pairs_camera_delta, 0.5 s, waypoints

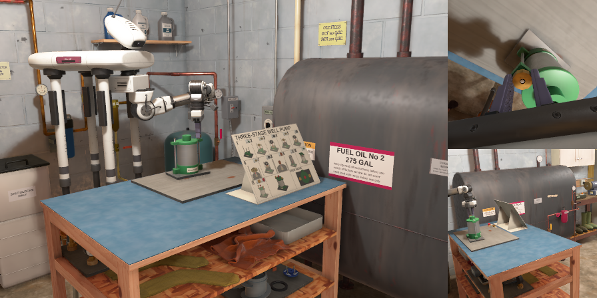R -120 -67 1931, 2 98 21, -6 21 -97, 28. Base. Camera 542, -1 -98 -21

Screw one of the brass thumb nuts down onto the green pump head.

position x=+0 y=+1 z=+0 rotation rx=+1.6 ry=+59.9 rz=+12.9 grip=-6 | base forward=+0 left=+0 turn_left=+0.0
